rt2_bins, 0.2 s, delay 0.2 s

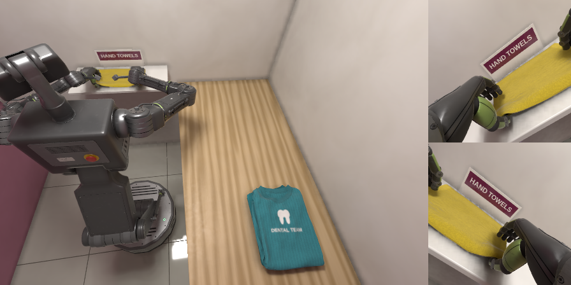R 594 -110 185, 35 8 -93, 93 7 36, 51, tips 15 14 124, 21 80 125, 4 80 125, -12 81 121, -27 83 109. L 590 113 188, 36 -6 -93, -93 3 -36, 51, tips 15 -14 125, 21 -80 125, 4 -80 125, -13 -80 122, -28 -83 110. Base. Camera -474 -392 1020, 55 -13 -82, -13 -99 7

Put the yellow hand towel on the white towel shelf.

0 126 128 129 128 128 128 86 128 126 128 128 129 128 128 130 128 128 131 128 128 130 128 126 128 129 128 128 128 85 128 130 128 128 126 128 128 126 128 128 126 128 128 126 127 128 128 128
